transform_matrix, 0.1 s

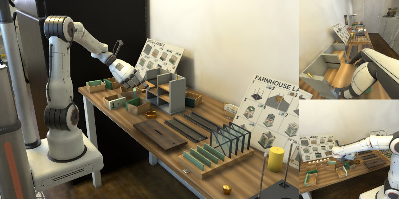R 553 171 136, 64 -5 -76, -8 -100 -1, 71, tips 20 4 177, 22 128 178, 9 64 89, -14 61 79, -31 59 72. Base. Camera -219 -1158 694, 48 78 -39, 85 -53 -2
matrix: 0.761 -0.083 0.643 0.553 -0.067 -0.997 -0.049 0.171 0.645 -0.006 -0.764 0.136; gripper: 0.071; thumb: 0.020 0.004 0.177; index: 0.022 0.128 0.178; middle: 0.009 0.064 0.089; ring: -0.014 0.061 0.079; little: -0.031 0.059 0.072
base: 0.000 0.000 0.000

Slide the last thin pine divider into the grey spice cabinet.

matrix: 0.756 -0.087 0.649 0.558 -0.073 -0.996 -0.049 0.170 0.650 -0.011 -0.760 0.136; gripper: 0.056; thumb: 0.021 0.021 0.177; index: 0.022 0.110 0.179; ring: -0.015 0.062 0.079; little: -0.030 0.059 0.073
